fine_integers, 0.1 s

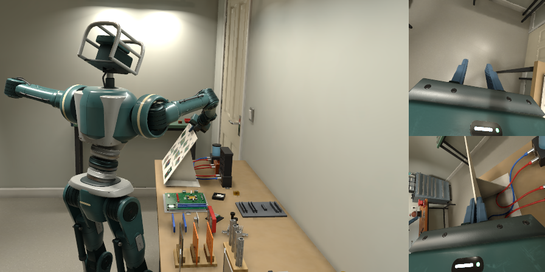R 663 -14 256, 32 74 -59, 52 -66 -54, 3. L 312 531 270, 46 42 -79, 67 -74 0, 40. Base. Camera -1209 -1204 740, 84 49 -23, 52 -86 5
66258,-1429,25623,-22407,-4883,-6725,267,31184,53084,26969,-25765,-9974,-8902,3999,0,0,0

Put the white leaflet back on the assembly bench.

67945,-1375,25537,-22596,-5113,-6964,0,31206,53073,26971,-25765,-9972,-8895,3999,7,-6,-1
